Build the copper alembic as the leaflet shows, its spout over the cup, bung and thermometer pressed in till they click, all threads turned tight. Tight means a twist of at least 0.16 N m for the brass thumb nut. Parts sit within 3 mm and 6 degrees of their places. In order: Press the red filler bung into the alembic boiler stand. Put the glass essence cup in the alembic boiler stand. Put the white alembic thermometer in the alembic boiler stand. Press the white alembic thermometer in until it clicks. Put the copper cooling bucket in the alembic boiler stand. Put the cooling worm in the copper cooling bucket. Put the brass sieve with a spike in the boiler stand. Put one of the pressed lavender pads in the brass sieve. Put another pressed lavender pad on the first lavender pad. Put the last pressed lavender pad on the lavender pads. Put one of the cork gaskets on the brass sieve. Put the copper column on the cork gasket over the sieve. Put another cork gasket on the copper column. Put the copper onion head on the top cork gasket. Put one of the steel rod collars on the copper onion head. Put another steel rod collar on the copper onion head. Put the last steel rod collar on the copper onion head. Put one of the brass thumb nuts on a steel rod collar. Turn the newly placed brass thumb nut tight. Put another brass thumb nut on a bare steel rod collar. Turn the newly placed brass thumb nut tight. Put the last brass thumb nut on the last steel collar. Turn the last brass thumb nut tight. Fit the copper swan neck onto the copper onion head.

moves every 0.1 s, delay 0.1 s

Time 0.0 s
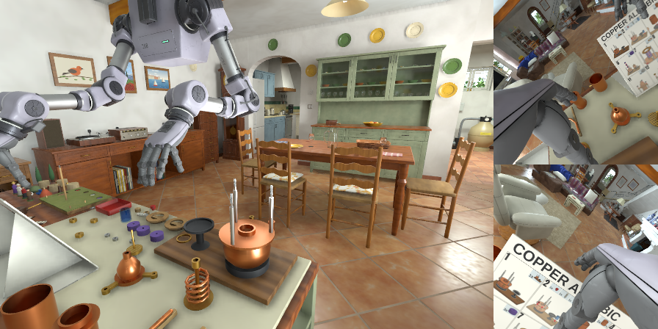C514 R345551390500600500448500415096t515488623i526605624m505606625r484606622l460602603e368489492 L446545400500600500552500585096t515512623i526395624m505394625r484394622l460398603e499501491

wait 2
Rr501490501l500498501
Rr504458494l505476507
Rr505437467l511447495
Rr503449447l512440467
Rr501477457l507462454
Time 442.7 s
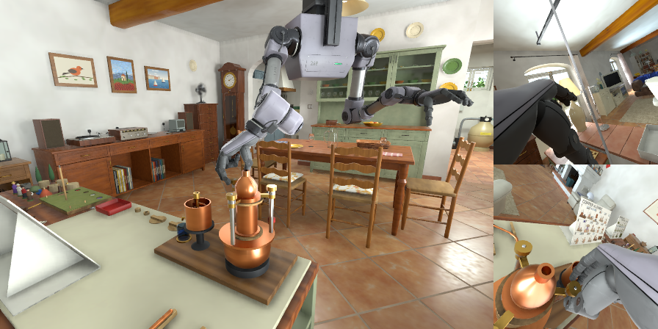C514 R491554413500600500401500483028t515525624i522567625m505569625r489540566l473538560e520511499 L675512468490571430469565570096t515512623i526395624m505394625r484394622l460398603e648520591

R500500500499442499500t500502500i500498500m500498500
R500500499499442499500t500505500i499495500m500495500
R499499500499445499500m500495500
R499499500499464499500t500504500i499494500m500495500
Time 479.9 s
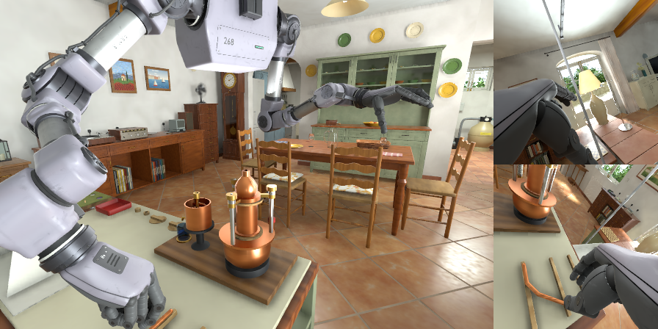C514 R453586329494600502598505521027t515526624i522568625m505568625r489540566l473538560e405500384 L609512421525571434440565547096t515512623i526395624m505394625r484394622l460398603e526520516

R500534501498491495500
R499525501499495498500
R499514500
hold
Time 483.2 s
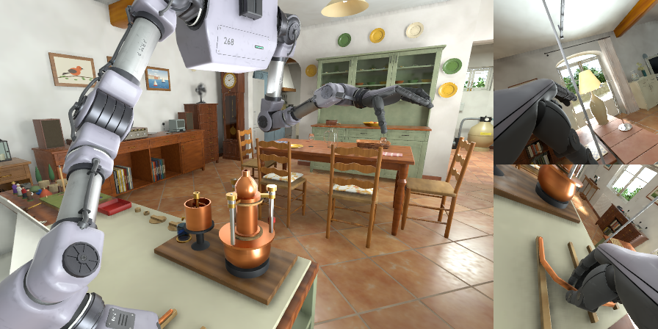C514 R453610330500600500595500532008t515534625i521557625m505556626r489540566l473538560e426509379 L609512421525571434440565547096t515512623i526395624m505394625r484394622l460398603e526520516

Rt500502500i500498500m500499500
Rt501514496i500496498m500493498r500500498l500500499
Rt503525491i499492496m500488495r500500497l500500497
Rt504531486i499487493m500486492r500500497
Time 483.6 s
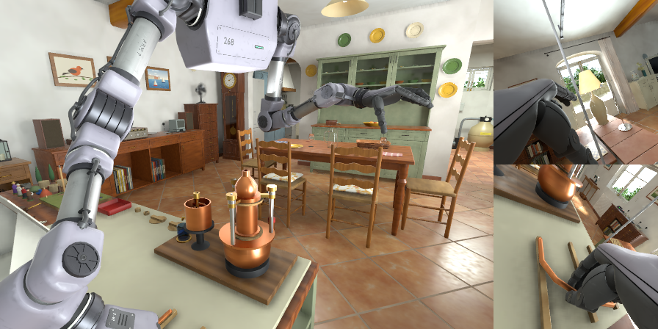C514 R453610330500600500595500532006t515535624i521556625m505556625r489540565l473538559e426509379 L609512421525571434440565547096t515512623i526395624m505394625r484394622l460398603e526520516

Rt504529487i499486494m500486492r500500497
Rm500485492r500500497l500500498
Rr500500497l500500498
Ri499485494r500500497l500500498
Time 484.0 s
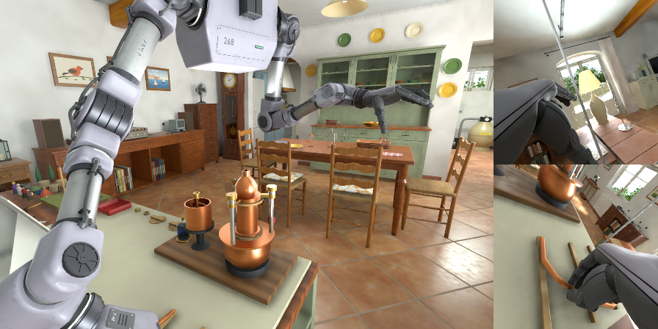C514 R453610330500600500595500532004t515537624i521556625m505555625r489540561l473538556e426509379 L609512421525571434440565547096t515512623i526395624m505394625r484394622l460398603e526520516

R500498500r500501497l500500498
R500488500
R499477500499500501500r500501498l500501498
R498467500495500504500
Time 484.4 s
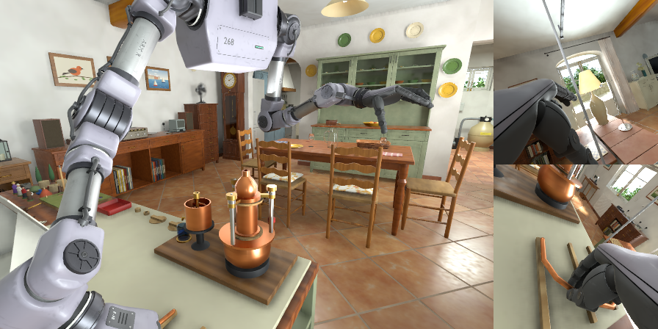C514 R453607330500600500595500532004t515537624i521556625m505555625r488541558l473538554e420508382 L609512421525571434440565547096t515512623i526395624m505394625r484394622l460398603e526520516

R499460501490500507500
R500456502484499510500r500501499l500501498
R501454502480499513500
R501455502478499514500
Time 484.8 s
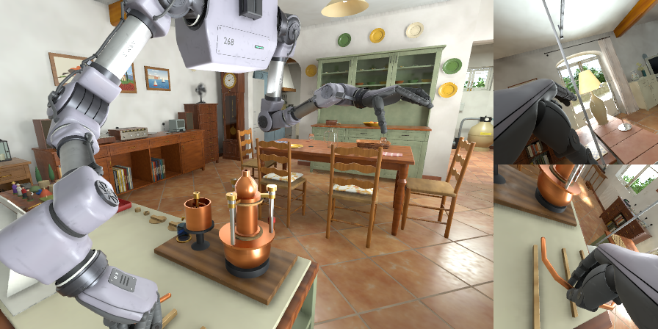C514 R452590329488598484594517531004t515537624i521556625m505555625r488542557l472539552e401501392 L609512421524571434440565547096t515512623i526395624m505394625r484394622l460398603e526520516

R500457501477499514500
R498460500476499515500
R497462499476499516500
R495464499475499516500
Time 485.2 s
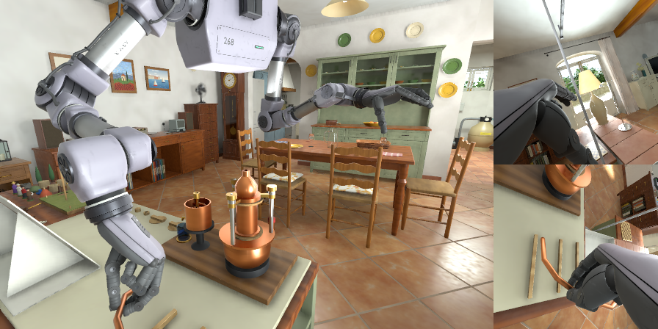C514 R450572329468583454586545522004t515537624i521556625m505555625r488542556l472540551e394499402 L609512421525571434440565547096t515512623i526395624m505394625r484394622l460398603e526520516

R494465498475499516500
R493465498475499517500
R493464497476499517500
R491464496476499517500
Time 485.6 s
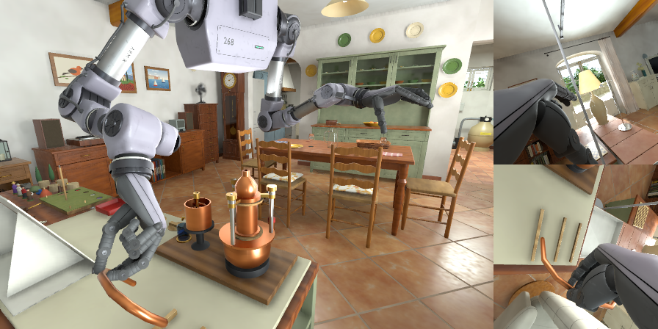C514 R448558327455557431575566506004t515537624i521556625m505555625r488542556l472540551e397503413 L609512421525571434440565547096t515512623i526395624m505394625r484394622l460398603e526520516

R490462496476499517500
R490458496477499516500
R491457495479500515500
R492463495483500512500
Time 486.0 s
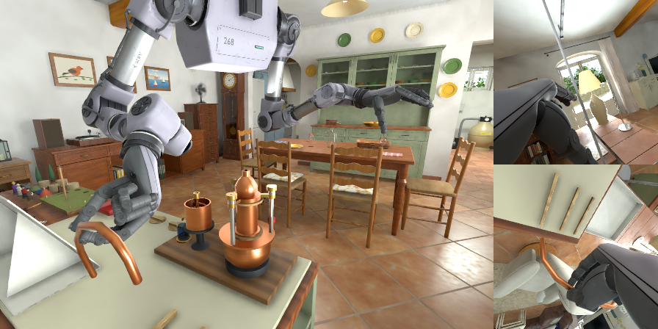C514 R443538325447517417556580480004t515537624i521556625m505555625r488542556l472540551e401507425 L609512421525571434440565547096t515512623i526395624m505394625r484394622l460398603e526520516

R495473497489500508500
R497485499
hold
hold
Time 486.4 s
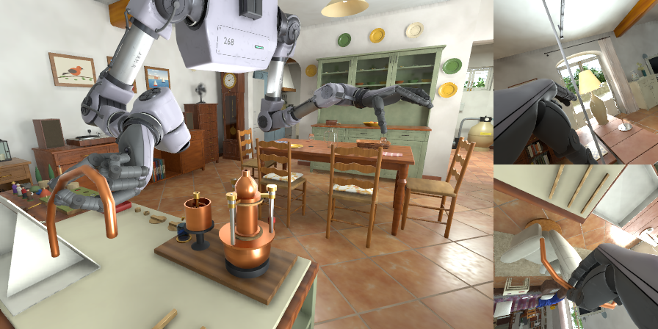C514 R441528324446501416549582469004t515537624i521556625m505555625r488542556l472540551e400506425 L609512421525571434440565547096t515512623i526395624m505394625r484394622l460398603e526520516

R500501500499500500500
hold
hold
B500501500
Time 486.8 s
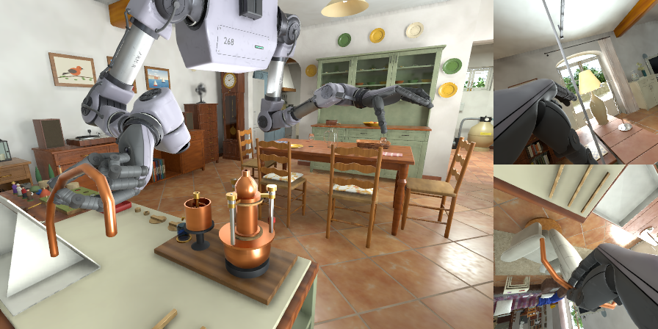C514 R441528324446500416549582469004t515537624i521556625m505555625r488542556l472540551e400506425 L609512421525571434440565547096t515512623i526395624m505394625r484394622l460398603e526520516

B497505500
B493512501
R500500501t503527488r500501499l500501500 B487521502
B482530502
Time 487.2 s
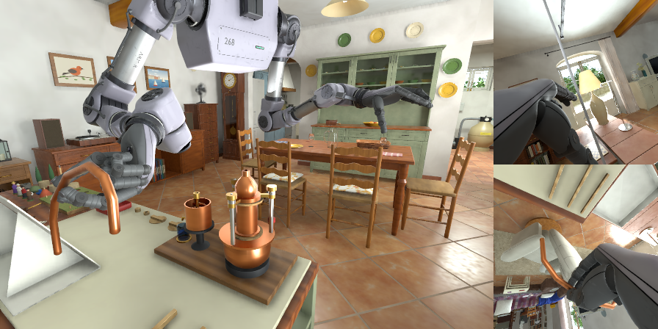C514 R442528328446500416549582469004t515537624i521556625m505555625r488542556l472540551e402506430 L610512424525571434440565547096t515512623i526395624m505394625r484394622l460398603e528520521

B476539502
B472546503
B469551504
B467555504
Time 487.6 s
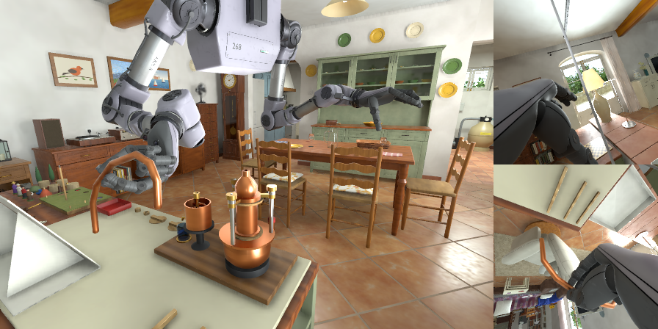C514 R449528346447500415549582469004t515537624i521556625m505555625r488543555l472541551e408506449 L616512444525571434440565546096t515512623i526395624m505394625r484394622l460398603e533520542

B464559504
B463560504
B463561505
B465559505
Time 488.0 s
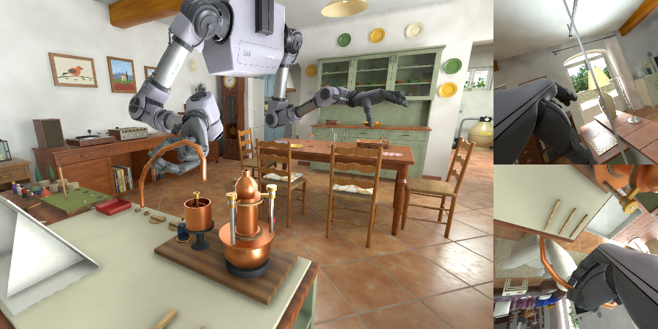C514 R459528373448500415549582470004t515537624i521556625m505555625r488543555l472541551e416506476 L624512473526571434439565546096t515512623i526395624m505394625r484394622l460398603e540520570

B466557504
B468553503
B470548503
B475541503
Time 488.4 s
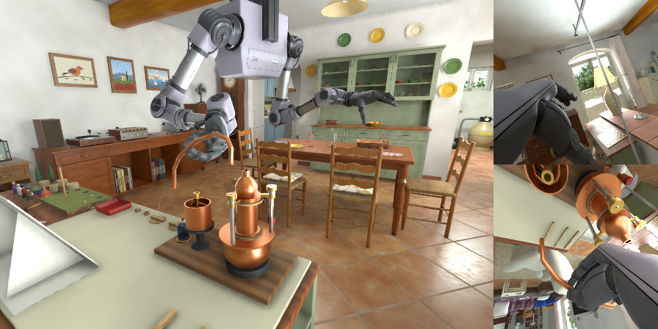C514 R468528399449500414550582470004t515537624i521556625m505555625r488543555l472541551e424506501 L632512501527571435439565545096t515512623i526395624m505394625r484394622l460398603e547520596

B480533503
B484526502
B490517501
B495508500
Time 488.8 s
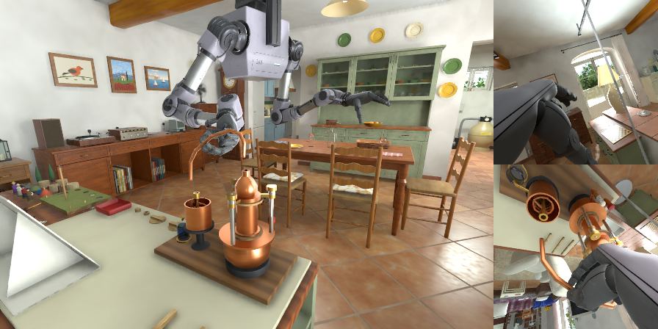C514 R472528414449500414550582471004t515537624i521556625m505555625r488543555l472541551e427506513 L636512517527571435438565545096t515512623i526395624m505394625r484394622l460398603e550520610

hold
hold
hold
Rt504526489i499484493
